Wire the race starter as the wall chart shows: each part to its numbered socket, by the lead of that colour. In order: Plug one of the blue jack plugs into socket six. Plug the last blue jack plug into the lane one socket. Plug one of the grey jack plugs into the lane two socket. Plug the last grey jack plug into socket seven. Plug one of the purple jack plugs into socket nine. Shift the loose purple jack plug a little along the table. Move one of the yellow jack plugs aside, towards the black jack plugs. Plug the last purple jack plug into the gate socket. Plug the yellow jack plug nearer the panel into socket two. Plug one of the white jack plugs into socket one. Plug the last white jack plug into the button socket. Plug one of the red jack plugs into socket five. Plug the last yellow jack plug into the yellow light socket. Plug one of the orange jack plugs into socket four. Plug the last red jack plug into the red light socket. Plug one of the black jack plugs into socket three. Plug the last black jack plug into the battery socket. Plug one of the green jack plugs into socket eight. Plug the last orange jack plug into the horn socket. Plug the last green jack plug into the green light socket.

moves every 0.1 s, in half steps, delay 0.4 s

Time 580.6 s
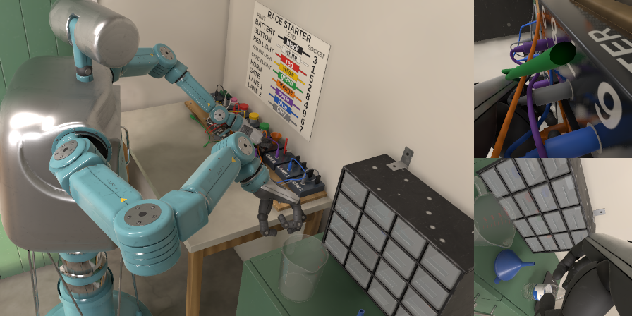C535 R542674428515587452596500530012t517528607i517566608m507543574e478630378 L550734613567555549437508577000t516464606i519444609m506455563e448663617

hold
hold
hold
Lt503484491i503517489
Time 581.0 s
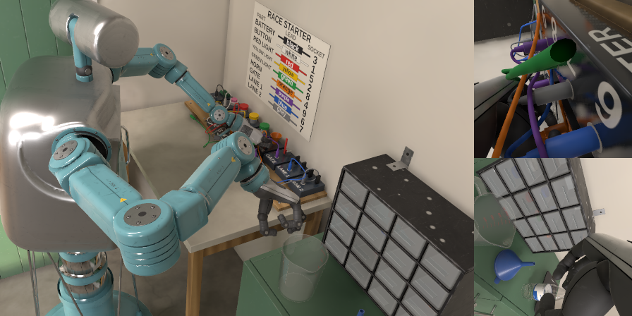C535 R541674427515587452596500530012t517528607i517566608m507543574e478630378 L550734613567555549437508577000t517464606i519444609m506455563e448663617

Lt503487493i503512491m500501501
Lt501497498i500502496m500502506
Lt501506500i499492498
Lt501507501i499490499m500501508
Lt501509502i499491500
Lt501506500i500496500m500500505
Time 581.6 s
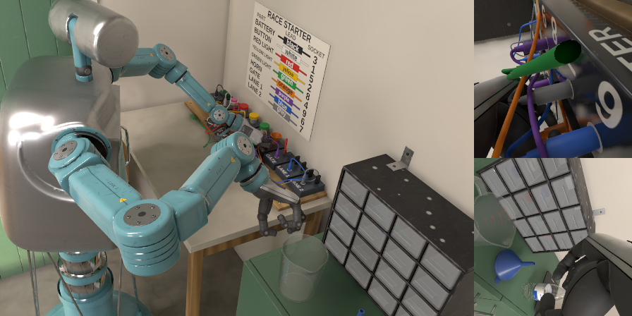C535 R541674427515587452596500530012t517528607i517566608m507543574e478630378 L550734613567555549437508577000t516464606i518444609m506455563e448663617

Lt500504499
hold
L496494498
L491486494
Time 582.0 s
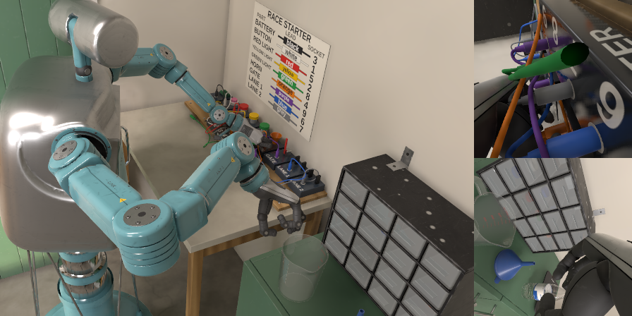C535 R541674427515587452596500530012t517528607i517566608m507543574e478630378 L550734613567555549437508577010t517471607i517434607m506457572e448663617

L487472492
L486460490t500498500
L489444490i500501500
L492430495
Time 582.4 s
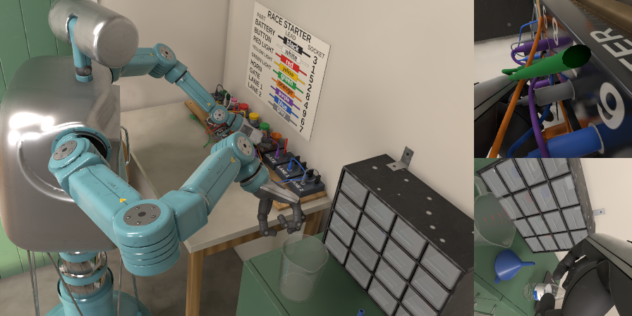C535 R541674427515587452596500530012t517528607i517566608m507543574e478630378 L550733613567555549437508577014t517474606i518433607m506457574e447662618

L496416498
L500406500
L500420500e482448509
L502448499e487476506
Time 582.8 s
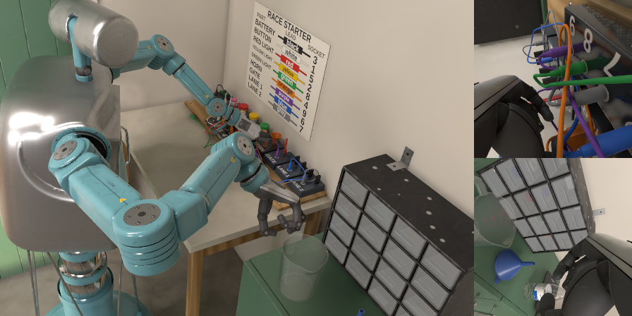C535 R541674427515587452596500530012t517528607i517566608m507543574e478630378 L547725611567555549437508577013t517473606i518434607m506457575e445654621

L502476499e492488503
L501490502
hold
hold
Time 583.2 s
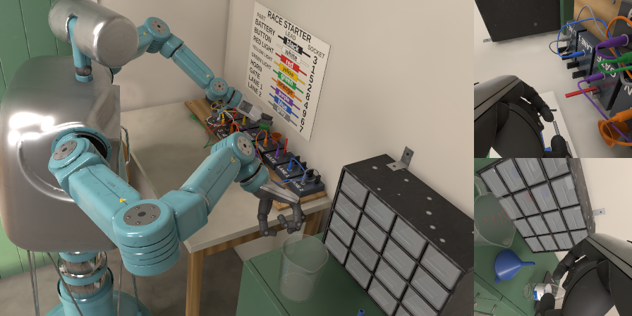C535 R541674427515587452596500530012t517528607i517566608m507543574e478630378 L547706611567555549437508577012t517473606i518434607m506457575e441642623

hold
L501500502
L502500506497496499500
L503500515493490497500
L505500526490482495500e495518503
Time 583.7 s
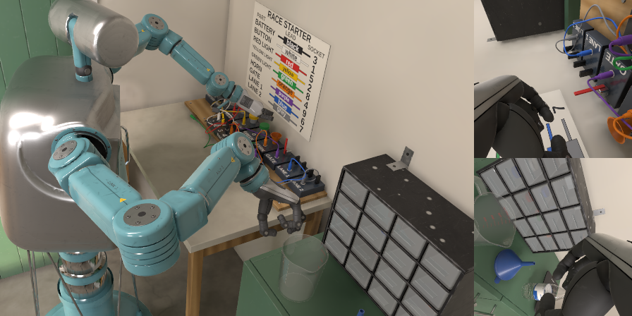C535 R541674427515587452596500530012t517528607i517566608m507543574e478630378 L547703611567555549437508577012t517473606i518434607m506457575e440640624

L505502537486476497500e487528506
L499504550483470496500e487530506
L492508565482462498500e483530506
L484516577478456500500e483534506
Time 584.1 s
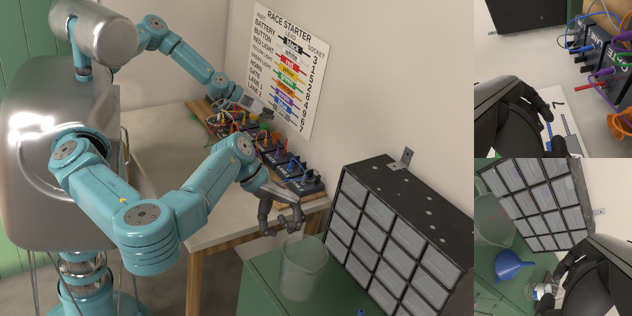C535 R541674427515587452596500530012t517528607i517566608m507543574e478630378 L547703613565556551433511573012t517473606i518434607m506457575e440641624

L471524588476450504500e480536506
L455532596476446506500e471536507
L438540600474446512500e471534507
L422546601473444517500e464530507
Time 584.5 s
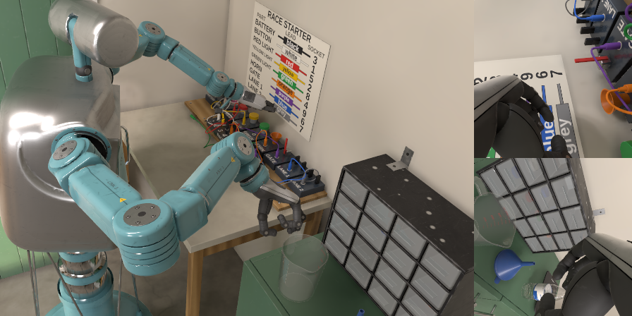C535 R541674427515587452596500530012t517528607i517566608m507543574e478630378 L546705625553562558417521552012t517473606i518434607m506457575e438647625

L406550597470444520500e459526507
L395550588468448523500e458524506
L387546576467452526500e458520506
L382540560466456525500e457514507
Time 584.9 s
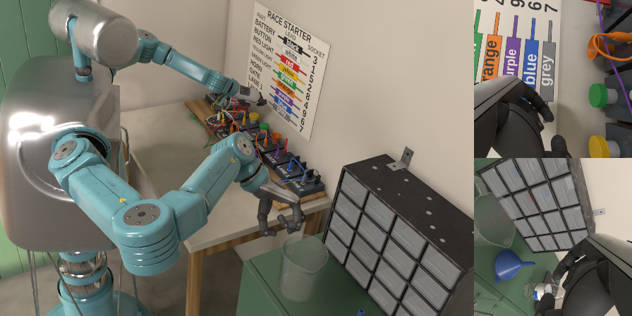C535 R541674427515587452596500530012t517528607i517566608m507543574e478630378 L534713647523576560403521511012t517473606i518434607m506457575e432654627

L385532544465462523500e456510505
L392520532464468521500e463502505
L402512521463474520500e466500503
L414502511464478514500e469498504
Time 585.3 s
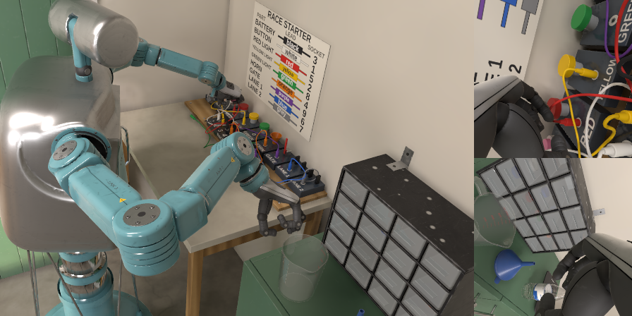C535 R541674427515587452596500530012t517528607i517566608m507543574e478630378 L509724664488590542404501471012t517473606i518434607m506457575e423660628

L430494503466484510500e471494502
L442486499471488507500e475494502
L455484496474492505500e482494502
L463482495478494503500e484492501
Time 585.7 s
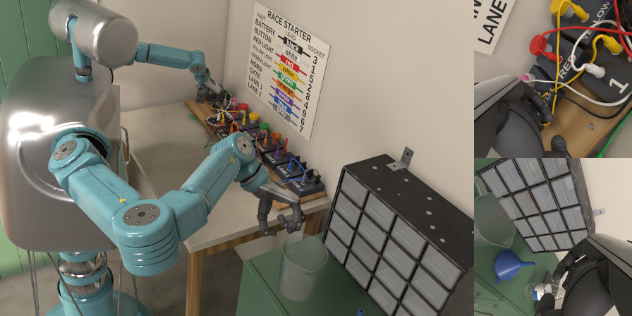C535 R541674427515587452596500530012t517528607i517566608m507543574e478630378 L485729669468594511415476454012t517473606i518434607m506457575e414660629

L475484495481496500500e488494500
L483488496488498500500e494496502
L490494499493498500500
hold
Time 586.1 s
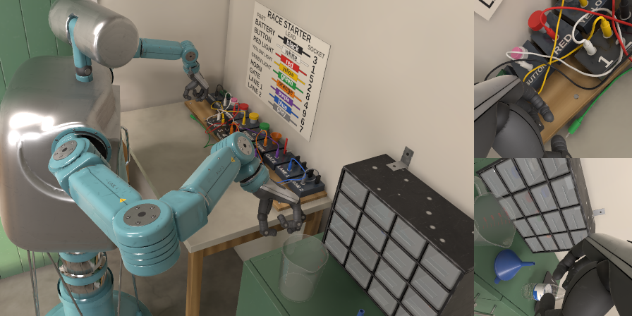C535 R541674427515587452596500530012t517528607i517566608m507543574e478630378 L473726667464593488419463454012t517473606i518434607m506457575e408659630

hold
hold
L500508500t499505500i499494500
L499516498t498509501i498488500
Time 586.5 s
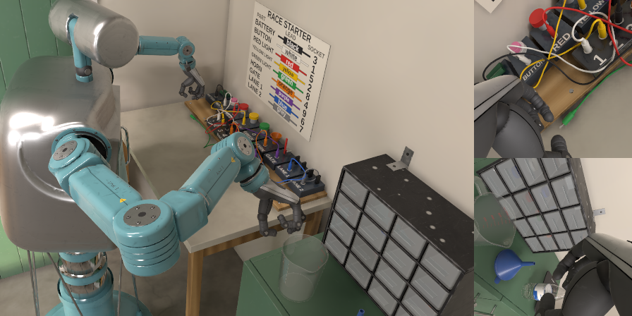C535 R541674427515587452596500530012t517528607i517566608m507543574e478630378 L470723666465591480420460455012t517473606i518434607m506457575e406658630

L499528498501502502500t498512506i498484507
L502534499t498511506i498489507
L502528499
L500518500t499505503
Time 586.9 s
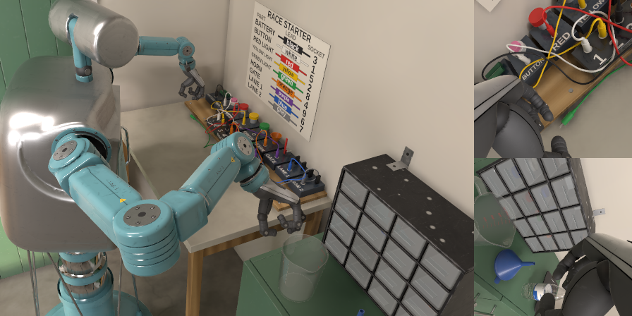C535 R541674427515587452596500530012t517528607i517566608m507543574e478630378 L470724666465591480420459455016t517475606i517431607m506457575e406658630

L498508501
Lt500501501
Lt501500500
hold
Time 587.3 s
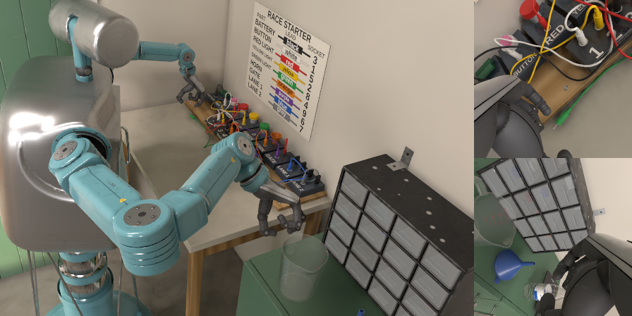C535 R541674427515587452596500530012t517528607i517566608m507543574e478630378 L470730666464591481420459456035t515488612i515417614m506457575e408661629

L500502500
L500508500
L500516500
L500528500
L501536497
L501538497
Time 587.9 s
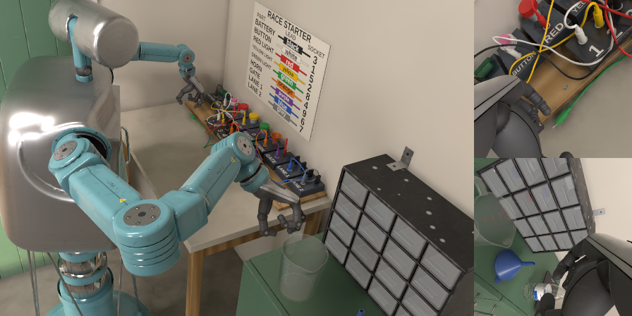C535 R541674427515587452596500530012t517528607i517566608m507543574e478630378 L470731666464591481420459456037t515489614i515417614m506457575e408661629

L500534500
L500526500
L497518499
L491518494i500497501
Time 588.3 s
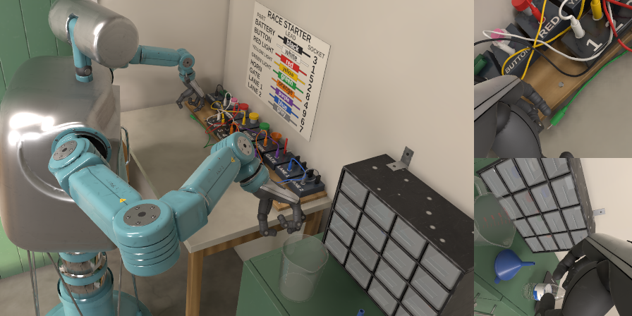C535 R541674427515587452596500530012t517528607i517566608m507543574e478630378 L470737666464591481420459456037t515489614i515417614m506457575e409664628

L483516489i500495501
L473516484
L468514480i500494502
L464512478
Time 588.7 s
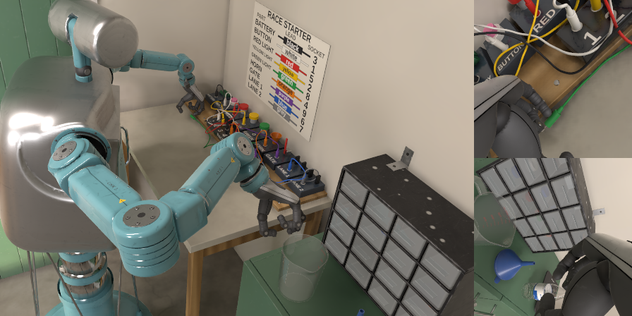C535 R541674427515587452596500530012t517528607i517566608m507543574e478630378 L470741666465592481420461455035t515489614i515421613m506457575e410667628

L464512478i500494503
L467508479
L467508479
L479506485i500499500
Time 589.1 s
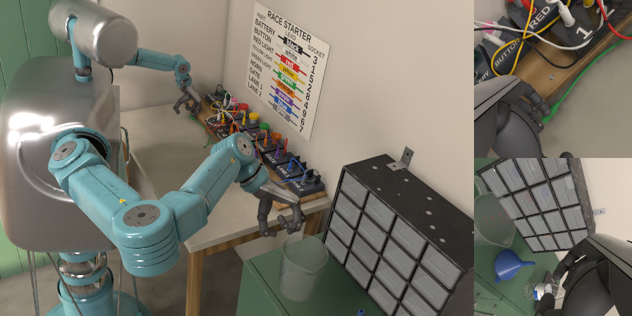C535 R541674427515587452596500530012t517528607i517566608m507543574e478630378 L467741664466592482419461455036t515489614i515420613m506457575e405663629

L492498495i500502499
L500498500
L508496505i500502499
L508490505
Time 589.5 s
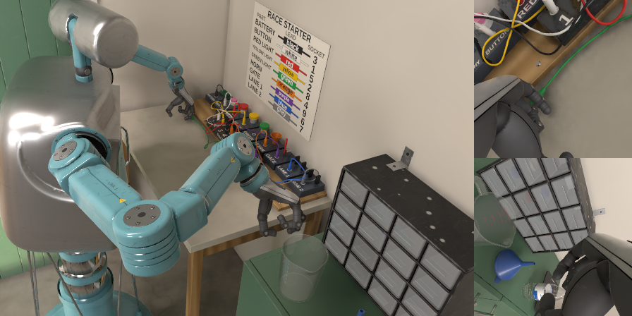C535 R541674427515587452596500530012t517528607i517566608m507543574e478630378 L460743659465592481420460456039t515489614i515414616m506457575e400655630

L504482502
L504470502
L504466502
L504472502
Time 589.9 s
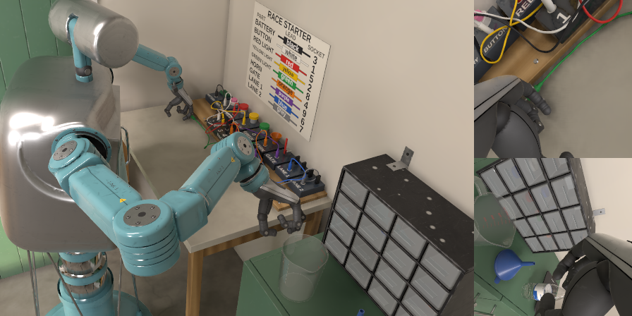C535 R541674427515587452596500530012t517528607i517566608m507543574e478630378 L459742659464591481420459456038t515489614i515416615m506457575e400655630

L501482502
L501490502
hold
hold
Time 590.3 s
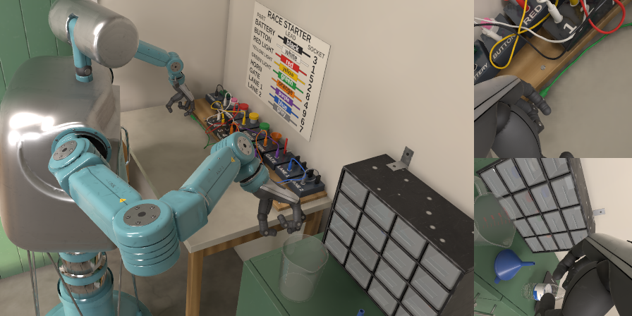C535 R541674427515587452596500530012t517528607i517566608m507543574e478630378 L460737660464591481420459456037t515489614i515417614m506457575e400652630

hold
L503502501501492497500
L506502501502484496500
L508502505504474495500
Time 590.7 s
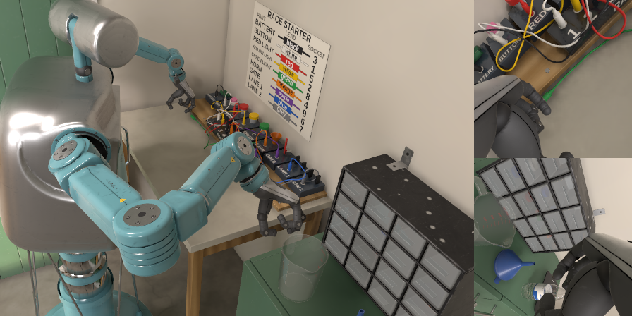C535 R541674427515587452596500530012t517528607i517566608m507543574e478630378 L461734660464591481420459456037t515489614i515417614m506457575e400650630

L512504507506468494500
L512504507507464493500
L513504506506464491500
L513504506506464491500
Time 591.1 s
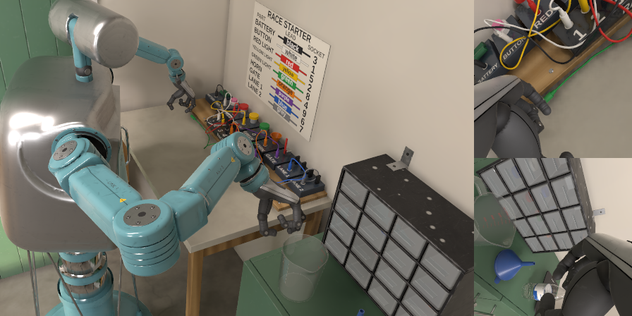C535 R541674427515587452596500530012t517528607i517566608m507543574e478630378 L461734660467592479423461449037t515489614i515417614m506457575e399650630

L510506505507464493500
L510506505507464493500
L513504506506462491500
L513502506506462491500
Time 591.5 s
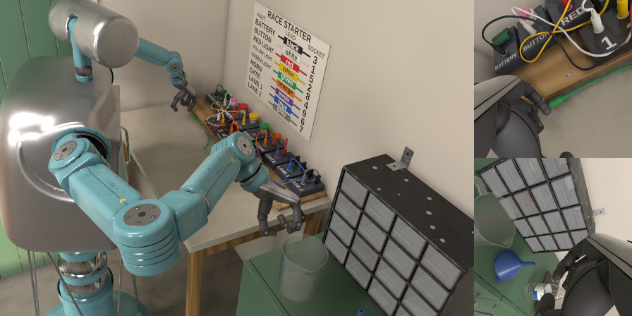C535 R541674427515587452596500530012t517528607i517566608m507543574e478630378 L465735662479595476438468428037t515489614i515417614m506457575e399649630

L513504506507464493500
L513504506507464493500
L512504504506464491500
L512504504506464491500
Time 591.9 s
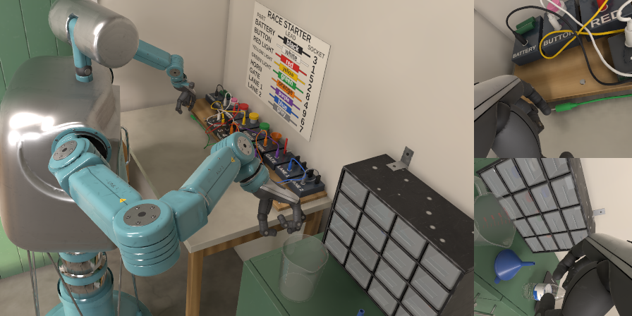C535 R541674427515587452596500530012t517528607i517566608m507543574e478630378 L468736663491597476459475412037t515489614i515417614m506457575e400651630

L512506504507464493500
L512506504507464493500
L514504503506462491500
L512504504507462493500
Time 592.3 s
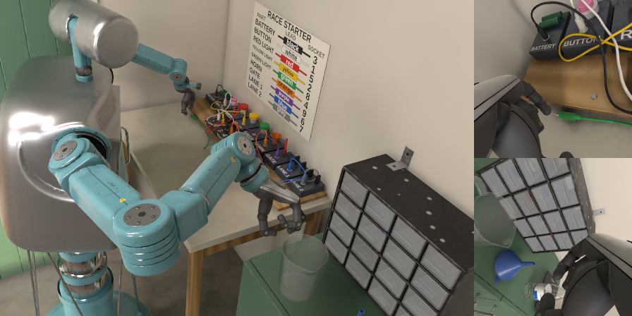C535 R541674427515587452596500530012t517528607i517566608m507543574e478630378 L471737664503598480483481403037t515489614i515417614m506457575e400655630

L512504504506464494500
L514506503506466494500
L514506503507468493500
L509504503506474494500
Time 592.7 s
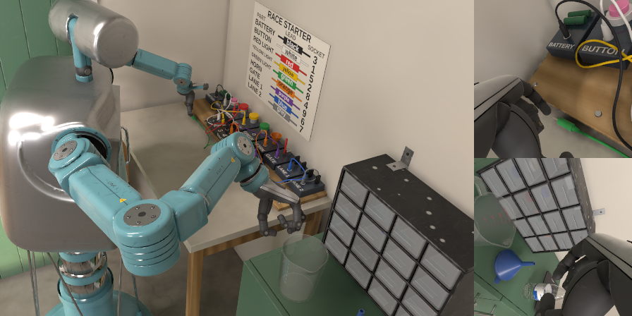C535 R541674427515587452596500530012t517528607i517566608m507543574e478630378 L474738665513598487510486401037t515489614i515417614m506457575e403662629

L506502501502484496500
L503500501502492499500
hold
hold
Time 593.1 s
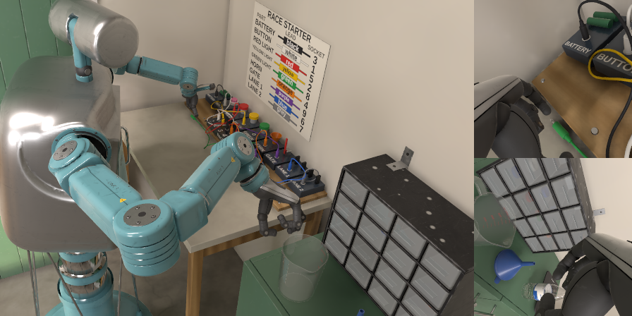C535 R541674427515587452596500530012t517528607i517566608m507543574e478630378 L477739666520598496533489406037t515489614i515417614m506457575e407669627

hold
L497510507
L494520513
L493524512
L497522507
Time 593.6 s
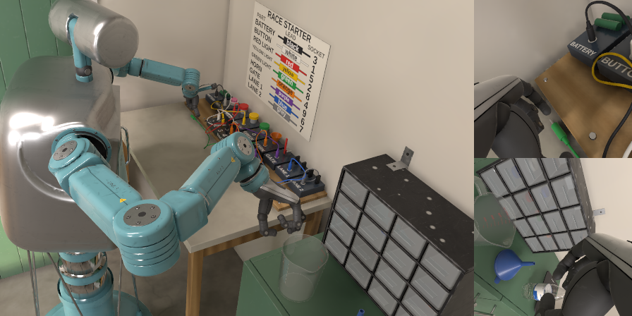C535 R541674427515587452596500530012t517528607i517566608m507543574e478630378 L478739667521598498538490408037t515489614i515417614m506457575e408671626

L499518503
L502512499
L501508494
L505504492
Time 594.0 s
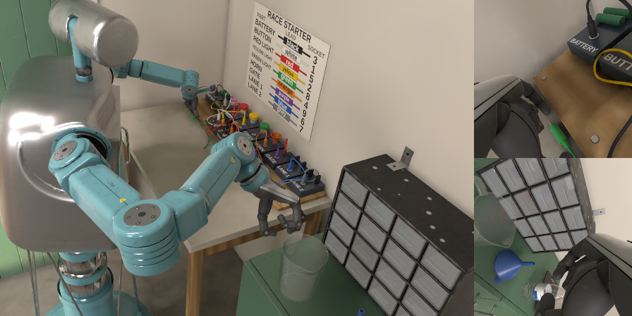C535 R541674427515587452596500530012t517528607i517566608m507543574e478630378 L477743668521598498538490408037t515489614i515417614m506457575e409673626

L507502488
L507500488
L502500492
L497500492
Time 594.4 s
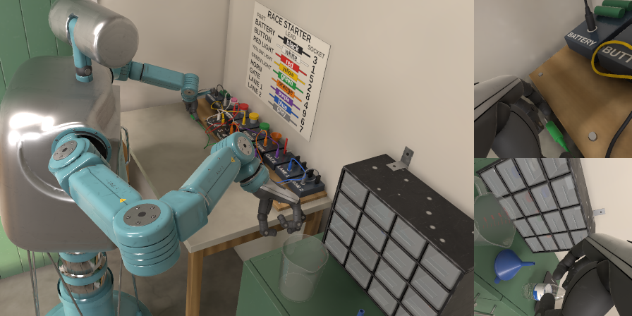C535 R541674427515587452596500530012t517528607i517566608m507543574e478630378 L477746668521598498538490408037t515489614i515417614m506457575e409674625

L492500491
L489498490
L487500487
L486500485e487482506
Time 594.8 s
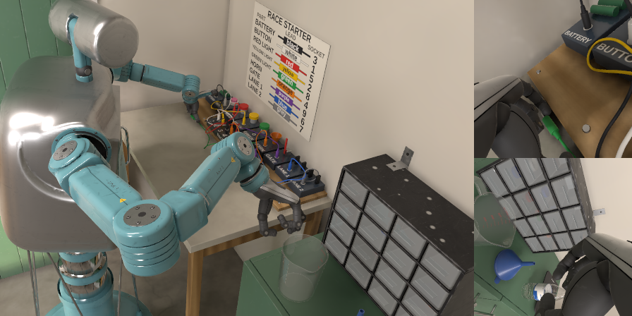C535 R541674427515587452596500530012t517528607i517566608m507543574e478630378 L478746666521598498538490408037t515489614i515417614m506457575e410675624

L488500482
L491500479
L494500480
L496500483
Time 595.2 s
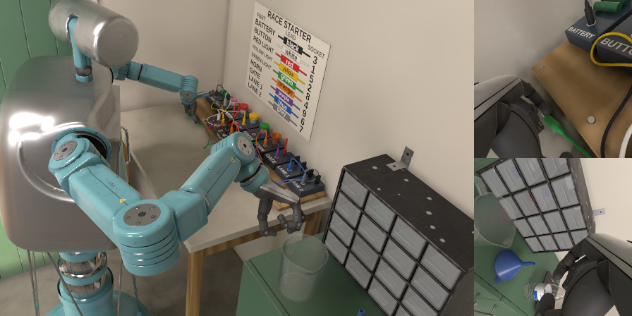C535 R541674427515587452596500530012t517528607i517566608m507543574e478630378 L476746664521598498538490408037t515489614i515417614m506457575e407674625

L498500487
L499500491
hold
hold
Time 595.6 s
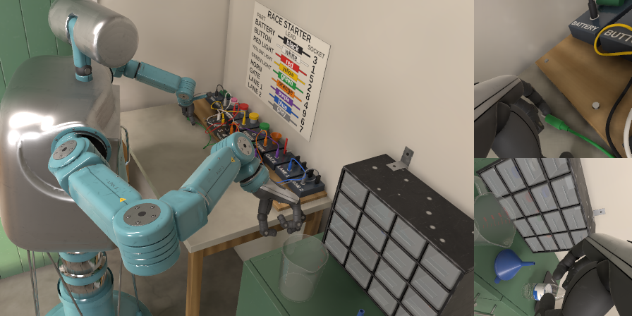C535 R541674427515587452596500530012t517528607i517566608m507543574e478630378 L474746660521598498538490408037t515489614i515417614m506457575e405671626

hold
L502494506
L501488509t500498496i500503496
L500476507t501492493i501509493
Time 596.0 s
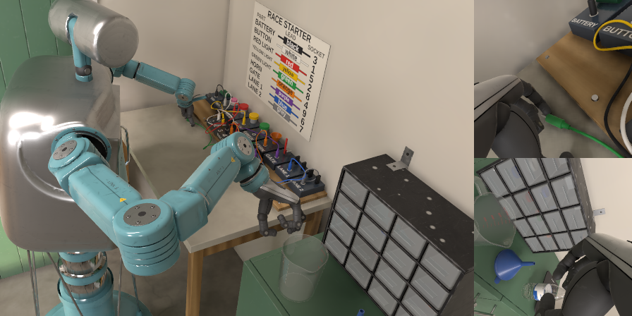C535 R541674427515587452596500530012t517528607i517566608m507543574e478630378 L473746658521598498538490408037t515489614i515417614m506457575e405671626

L498470504500502500500t501488494i501512495
L498478504501510509500t501490496i501511497
L499492506502520518500t501490499i501506500
L501500504503526522500i501505500
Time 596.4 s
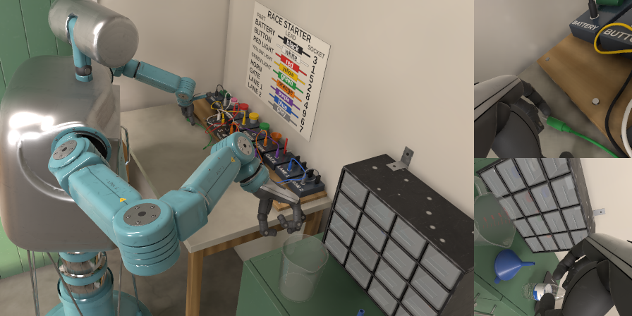C535 R541674427515587452596500530012t517528607i517566608m507543574e478630378 L473744659521598498538490408036t515488613i515418613m506457575e405670626

L501502504504526521500t500502500i501503499m500500499
L501502504504526521500t500506500i500502500m500499500
L501502504503526522500t500501500
L499502503503526522500t501497500
